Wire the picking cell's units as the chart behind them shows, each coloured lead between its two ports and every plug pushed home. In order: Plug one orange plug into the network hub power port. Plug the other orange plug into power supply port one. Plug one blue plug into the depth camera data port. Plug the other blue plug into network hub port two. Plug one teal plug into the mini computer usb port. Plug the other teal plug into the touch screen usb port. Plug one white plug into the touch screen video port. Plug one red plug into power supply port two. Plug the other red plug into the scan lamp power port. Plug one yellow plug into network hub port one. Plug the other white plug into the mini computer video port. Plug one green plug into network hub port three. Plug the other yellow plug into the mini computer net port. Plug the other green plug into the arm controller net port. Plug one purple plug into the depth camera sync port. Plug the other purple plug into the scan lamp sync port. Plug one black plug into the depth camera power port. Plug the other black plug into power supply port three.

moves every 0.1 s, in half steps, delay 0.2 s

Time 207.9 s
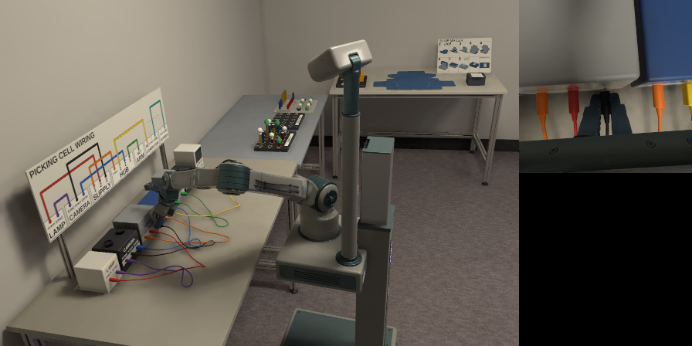C527 R382744623458590510524500597011e469665561

hold
R494500500
R501500499
hold
hold
hold
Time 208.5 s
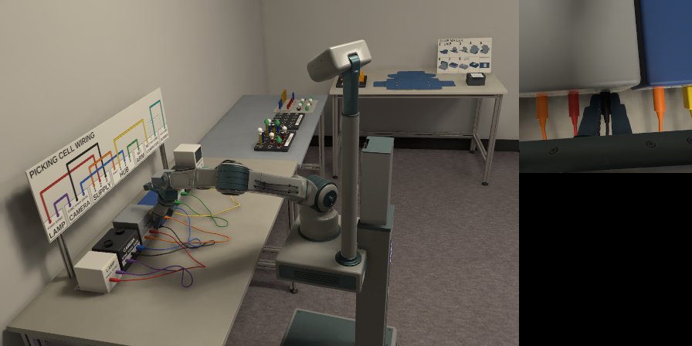C527 R382744623456589511524500597011e469664560

hold
R501498499
hold
hold
R501498499500500500519
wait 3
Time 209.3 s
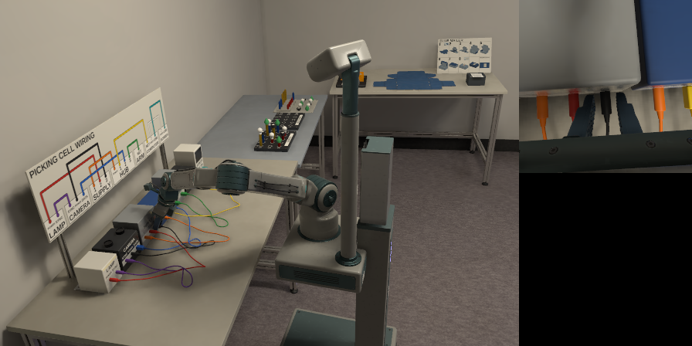C527 R382744623456589511524500597030e469664560

R510488498
R524464494
R546438490
R571422483
R592420478e586434464
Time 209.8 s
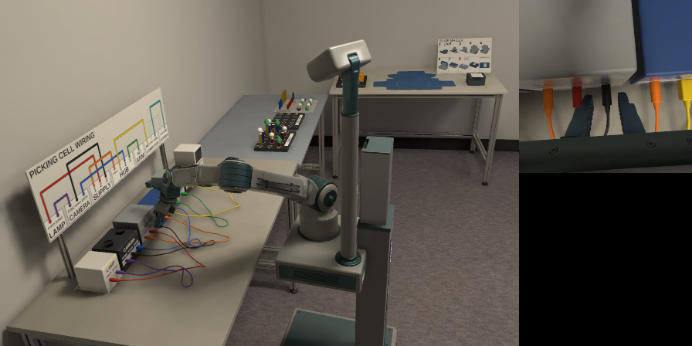C527 R385739622456589511524500597030e472662559

R606428474e598436462
R612438474500500500500e604440464
R609442474e606448468
R594452479
R570464485
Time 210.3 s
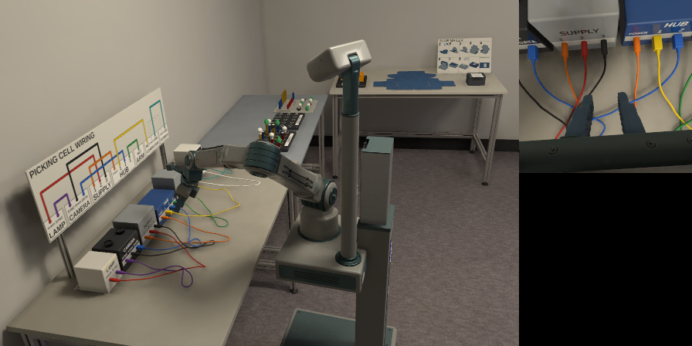C527 R411720616455589511524500597030e494645550

R542478489
R518490495
hold
hold
hold
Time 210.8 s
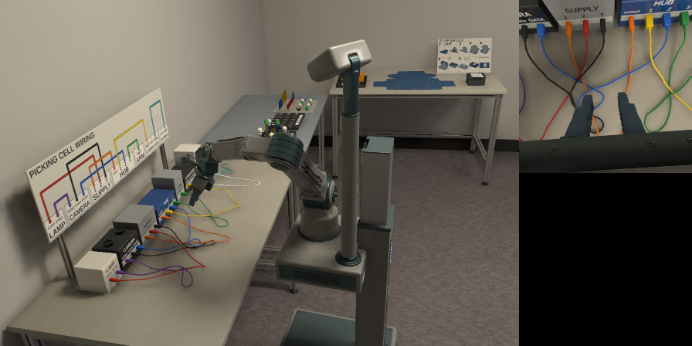C527 R424713612456589511524500597030e511638546

R500500500
hold
hold
hold
hold
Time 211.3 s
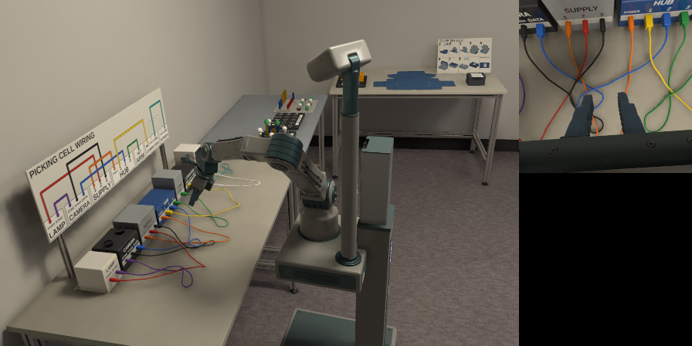C527 R424713613456589511524500597030e511638546

hold
hold
hold
hold
hold
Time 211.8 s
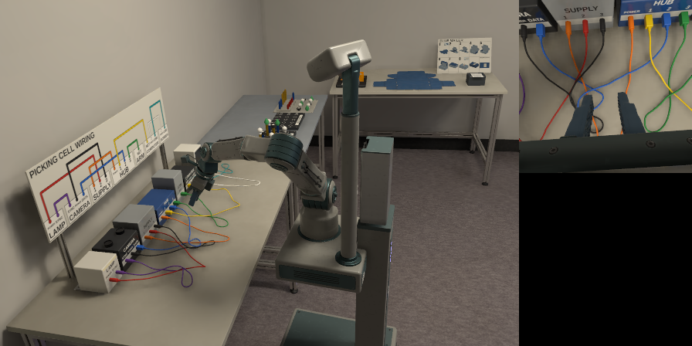C527 R424713613456589511524500597030e511638546

done
